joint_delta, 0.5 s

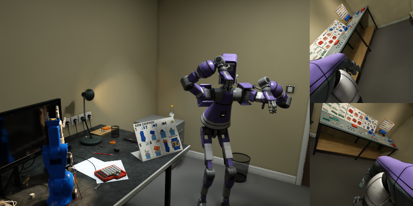R joints 148 47 -72 101 96 -101 44, 449 -163 579, -2 -2 -100, 97 23 -2, 10, tips 15 29 125, 15 65 126, 6 43 74, -10 40 66. L joints 104 49 -42 131 72 -114 65, 430 172 423, 0 0 -100, -100 0 0, 96, tips 15 12 123, 21 -106 124, 4 -106 125, -13 -107 122. Torso joints 441. Base. Camera 2144 -933 908, -96 14 -23, 14 99 1

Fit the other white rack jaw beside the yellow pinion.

R500499500500500500500499t500500500i500500500m500500500r500500500 L500501500499500500499500 B449489536
